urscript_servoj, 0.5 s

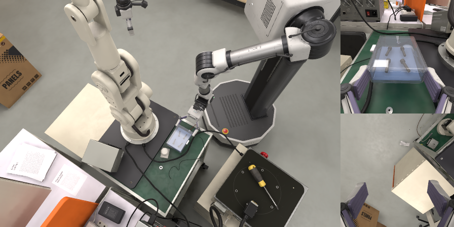R joints 118 0 68 0 -50 0, 680 -249 322, 0 0 -100, 0 100 0, 96. L joints 69 -16 79 -122 -90 5, 526 267 58, 71 68 -18, 69 -73 0, 87. Torso joints 779. Camera 645 680 1174, -5 -43 -90, -97 23 -5
servoj([2.0623, 0.0000, 1.1869, -0.0010, -0.8720, 0.0007]) # right
rq_move(0) # right
servoj([1.2041, -0.2790, 1.3851, -2.1236, -1.5622, 0.0931]) # left
rq_move(23) # left
set_torso([0.779])

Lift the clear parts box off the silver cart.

servoj([2.0626, -0.0001, 1.1863, -0.0012, -0.8737, 0.0009]) # right
servoj([1.1993, -0.2791, 1.3791, -2.1235, -1.5729, 0.0968]) # left
rq_move(69) # left
set_torso([0.785])
